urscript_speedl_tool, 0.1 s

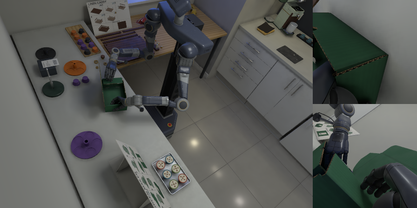R -150 1250 1140, -21 69 -70, 17 -68 -72, 49, tips 14 14 125, 22 78 126, 4 78 125, -12 78 122, -28 80 109. L -89 1308 913, -69 64 -32, 17 -29 -94, 7, tips 11 -35 123, 21 -59 124, 5 -56 125, -12 -57 121, -27 -60 109. Base. Camera 1334, 13 79 60, 99 -16 0

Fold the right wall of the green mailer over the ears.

speedl(in_tool([0.005, 0.025, 0.029, 0.35, -0.08, -0.10]), a=5) # right
rq_move(134) # right
set_thumb([0.000, 0.000, 0.000]) # right
set_index([0.000, 0.000, 0.000]) # right
set_middle([0.000, 0.000, 0.000]) # right
set_ring([0.000, 0.000, 0.000]) # right
set_little([0.000, 0.000, 0.000]) # right
speedl(in_tool([0.000, 0.000, 0.000, 0.00, 0.00, 0.00]), a=5) # left
rq_move(254) # left
set_thumb([0.000, 0.000, 0.000]) # left
set_index([0.000, 0.000, 0.000]) # left
set_middle([0.000, 0.000, 0.000]) # left
set_ring([0.000, 0.000, 0.000]) # left
set_little([0.000, 0.000, 0.000]) # left
set_base([0.000, 0.000, 0.00])
